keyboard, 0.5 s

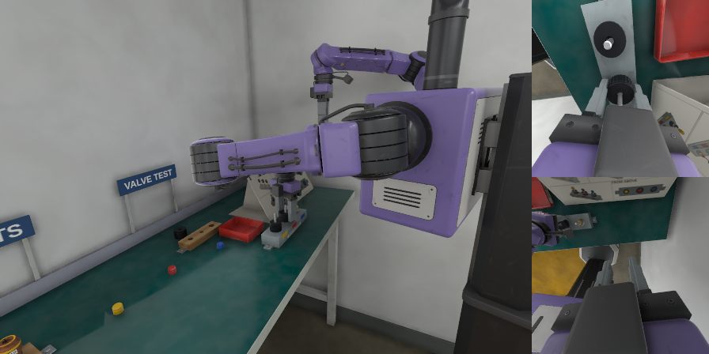R 209 71 993, 0 100 0, 41 0 91, 31. L 49 364 807, 0 100 0, -67 0 75, 44. Base. Camera 419, -1 27 96, 100 5 0

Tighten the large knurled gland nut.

L> a2 q63 z10
